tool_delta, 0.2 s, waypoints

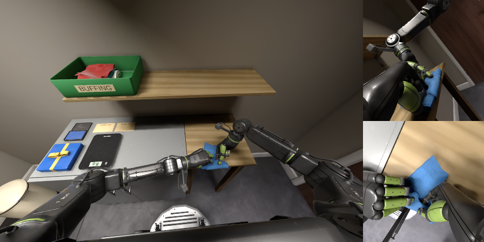R 195 610 260, -26 57 -78, -13 78 61, 0, tips 15 43 124, 15 64 125, 7 45 62, -10 43 56, -22 42 51. L 153 616 263, 65 73 21, -70 68 -21, 0, tips 21 -44 80, 17 -48 124, 6 -43 74, -10 -40 66, -22 -38 60. Base. Camera 1441, 0 74 67, 100 0 0

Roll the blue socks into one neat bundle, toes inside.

R499498497499499499500t500491499i500498501m500499509r500497506l500498505 L500501502499501500500t500499501i500500500m500500500r500500500l500500500 B500500500
